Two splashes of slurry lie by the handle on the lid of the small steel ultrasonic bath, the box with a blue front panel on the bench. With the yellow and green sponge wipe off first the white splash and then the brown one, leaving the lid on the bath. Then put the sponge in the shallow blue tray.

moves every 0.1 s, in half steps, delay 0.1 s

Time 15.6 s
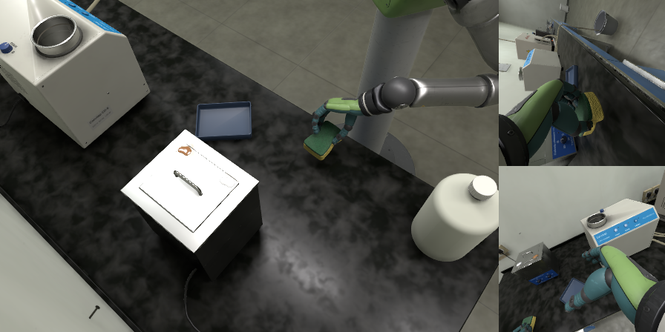C560 R454649481526559423404508473096t515488623i521606624m504606625r487607622l472604602e497688569 L531733402458582461568500427039t515483625i520427625m504429626r488435622l473434609e648711420

L450422458503498495500t500493499
L449420457503498495500
L450424458503498495500e400502409
L451424457503498495500e398492413
L450422456500498496500e400478414
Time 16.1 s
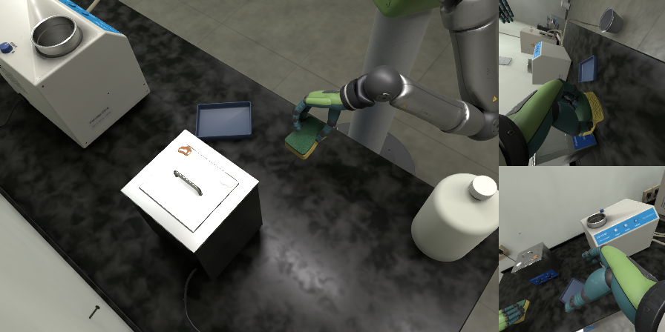C560 R454649481526559423404508473096t515488623i521606624m504606625r487607622l472604602e497687569 L518711390463584462570498428040t515483625i520427625m504429626r488436622l473434609e623716396

L447420456500498496500e401468417
L449422457503498495500e406458424
L450424458503498495500e412452433
L449422457502498497500e414446441
L449424457502498497500i500503500e419442449
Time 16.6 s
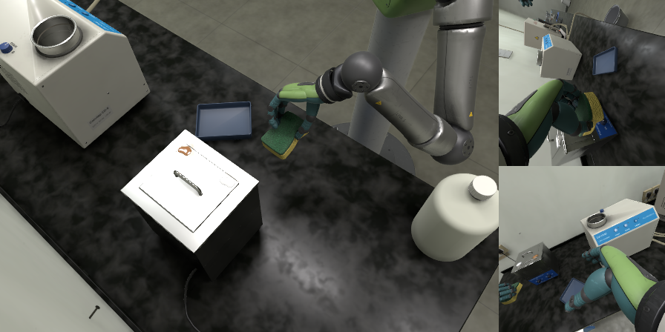C560 R454649481526559423404508473096t515488623i521606624m504606625r487607622l472604602e497687569 L504689378468587462572496431040t515483625i520427625m504429626r488436622l473434609e596706374

L447426456e424440456
L445440452501498498500e433446469
L441456450e438454479
L440474448500500500500e446464488
L440486448
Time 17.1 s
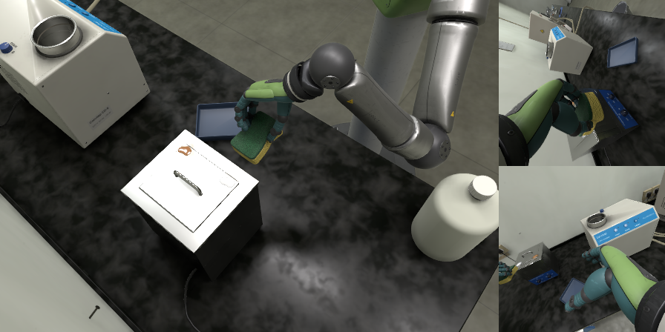C560 R454649481526559423404508473096t515488623i521606624m504606625r487607622l472604602e497687569 L490673365471588463573496432040t515483625i521427626m504429626r488436622l473434609e576691364

L450492456
L461496467
L476498481
L491500492
L499500497
